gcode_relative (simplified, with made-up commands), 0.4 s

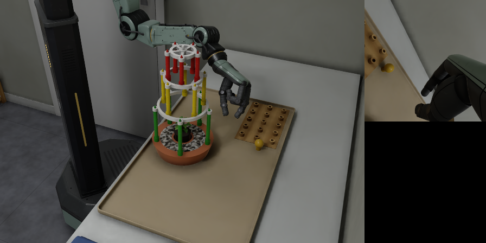R 298 -621 162, -36 -43 -83, 63 -76 12, 8, tips 19 37 149, 21 76 150, 8 53 89, -13 48 80. Base. Camera -276 -1494 907, 33 72 -60, 91 -41 0

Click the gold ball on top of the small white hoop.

G91 G1 X-0.1 Y-0.3 Z-8.5 A0.0 B0.0 C0.0 S8.6
